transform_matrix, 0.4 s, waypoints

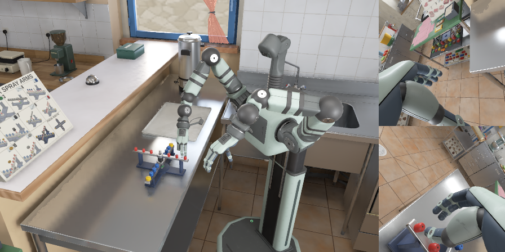R 441 -134 140, 0 0 -100, 55 84 0, 21, tips 13 22 104, 20 56 105, 5 56 105, -8 34 55. L 494 268 354, 0 0 -100, -100 0 0, 81, tips 13 10 103, 18 -89 104, 3 -89 105, -11 -90 102. Base. Camera 975 1039 1005, -38 -79 -49, -90 43 0
right matrix: -0.835 0.550 -0.001 0.441 0.550 0.835 0.003 -0.134 0.002 0.002 -1.000 0.140; gripper: 0.021; thumb: 0.013 0.022 0.104; index: 0.020 0.056 0.105; middle: 0.005 0.056 0.105; ring: -0.008 0.034 0.055
left matrix: 0.000 -1.000 -0.003 0.494 -1.000 0.000 -0.001 0.268 0.001 0.003 -1.000 0.354; gripper: 0.081; thumb: 0.013 0.010 0.103; index: 0.018 -0.089 0.104; middle: 0.003 -0.089 0.105; ring: -0.011 -0.090 0.102
base: 0.000 0.000 0.000

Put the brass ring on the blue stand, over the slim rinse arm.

right matrix: -0.836 0.549 -0.001 0.440 0.549 0.836 0.002 -0.134 0.002 0.001 -1.000 0.141; thumb: 0.013 0.023 0.104; index: 0.020 0.057 0.105
left matrix: 0.000 -1.000 -0.001 0.494 -1.000 0.000 -0.001 0.268 0.001 0.001 -1.000 0.354
